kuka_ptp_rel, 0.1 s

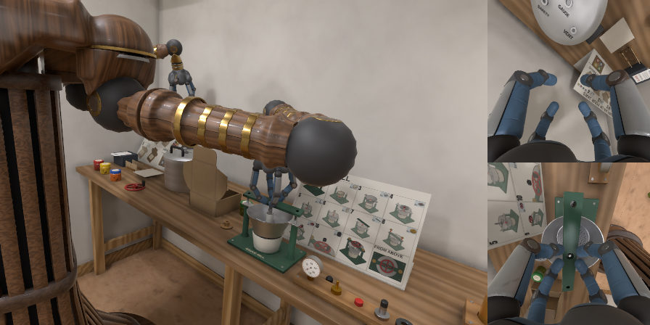R joints 70 86 -89 132 83 -90 -89, 538 -295 970, 10 2 -99, -87 50 -8, 32, tips 0 -25 176, 26 7 176, 5 26 176, -23 -5 175. L joints 83 100 -66 110 91 -98 40, 607 545 1229, 29 17 -94, -93 -17 -32, 69, tips 0 45 179, 45 0 179, 0 -44 179, -44 0 178. Torso joints 282. Base. Camera -72 -902 1304, 60 76 -25, 80 -60 8

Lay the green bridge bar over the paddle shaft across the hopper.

R: PTP_REL {A1 -0.01, A2 -0.19, A3 -0.32, A4 -0.05, A5 -0.36, A6 0.12, A7 -0.03}
R: GRIP(16.7)
L: GRIP(69.3)
